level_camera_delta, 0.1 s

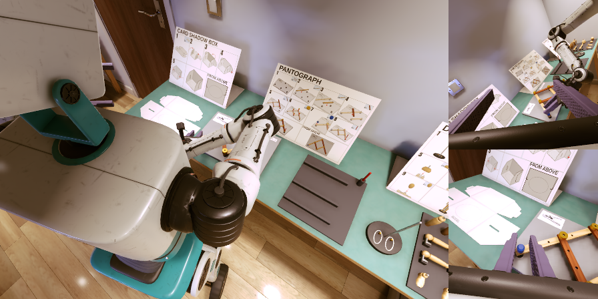R -155 753 607, 9 58 81, 99 0 -11, 26. L -392 442 570, 96 19 19, 12 32 -94, 128. Base. Camera 835, -4 82 56, 100 4 0

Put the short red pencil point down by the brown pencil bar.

R515492495500504500501 L500500500500500500500 B500500500
